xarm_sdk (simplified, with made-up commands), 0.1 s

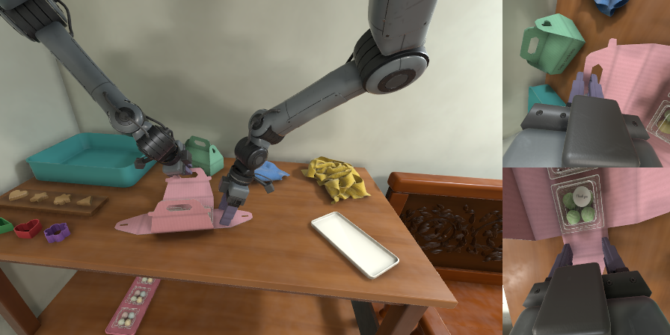R 327 -41 17, -11 33 -94, 95 32 0, 57. L 436 114 89, 68 -3 -73, -71 -23 -66, 13. Base. Camera -198 -188 474, 87 12 -48, 16 -99 4
right.set_servo_cartesian([326.9, -40.9, 17.3, 180.0, -20.4, 108.4])
right.set_gripper_position(518)
left.set_servo_cartesian([436.0, 114.1, 89.0, -137.7, -10.4, -81.5])
left.set_gripper_position(117)
base.move(0.0, 0.0, 0.0)

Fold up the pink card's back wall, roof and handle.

right.set_servo_cartesian([325.3, -42.0, 12.3, 180.0, -20.2, 108.1])
right.set_gripper_position(517)
left.set_servo_cartesian([425.6, 110.6, 98.9, -132.1, -9.5, -82.7])
left.set_gripper_position(84)
